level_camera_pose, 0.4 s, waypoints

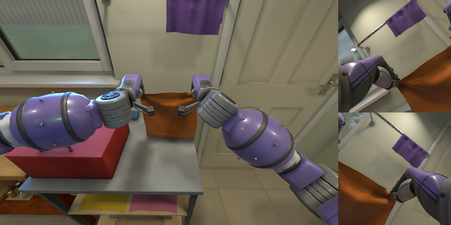R 99 235 461, 0 71 71, 0 -71 71, 0, tips 15 41 125, 20 51 126, 4 49 126, -13 46 121. L -113 235 461, 0 70 71, 0 71 -70, 0, tips 14 -41 125, 23 -49 125, 4 -49 126, -12 -47 122. Base. Head 0 36. Camera 1353, 0 59 81, 100 0 0
R525559365500571571500429571000t500500500i500500500m500500500r500500500 L472559365500570571500571430000t500500500i500500500m500500500r500500500 B500500500 E500500

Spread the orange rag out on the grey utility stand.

R525568358500571571500429571000t503521492i500486494m501493497 L472568358500570571500571430000t502480492i497512495m501506497
